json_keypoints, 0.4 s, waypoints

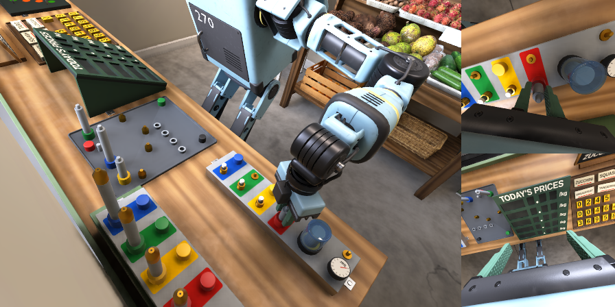R 438 -193 374, 0 0 -100, 0 -100 0, 110. L 407 591 74, 0 0 -100, 49 87 0, 27. Base. Camera 739 676 575, -53 -43 -73, -72 68 12
{"right": {"points": [437.9, -193.2, 493.9, 438.3, -127.9, 374.1, 438.3, -257.9, 373.8]}, "left": {"points": [406.9, 590.6, 194.1, 418.1, 611.0, 74.1, 395.5, 570.2, 74.1]}, "base": [0.0, 0.0, 0.000]}

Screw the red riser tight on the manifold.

{"right": {"points": [437.8, -193.0, 494.7, 437.8, -128.0, 374.7, 437.8, -258.0, 374.7]}, "left": {"points": [407.1, 590.1, 193.3, 414.6, 604.0, 73.3, 399.7, 577.2, 73.2]}, "base": [-0.7, 0.2, 0.000]}
